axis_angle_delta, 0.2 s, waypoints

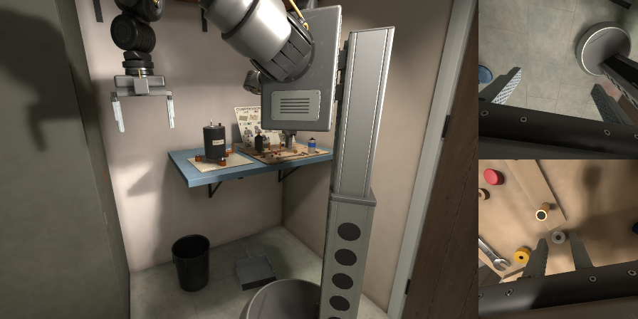R 183 -598 38, 0 0 -100, 53 -85 0, 34. L 401 300 283, 0 0 -100, -73 -69 0, 110. Base. Camera -37 750 356, 36 -89 -28, -93 -37 -3

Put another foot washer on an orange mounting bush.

right position: 0.0 0.0 -1.5
left position: 0.0 0.0 0.0; rotation: -0.01 -0.94 -0.33 0.1
base: 0.0 0.0 0.0
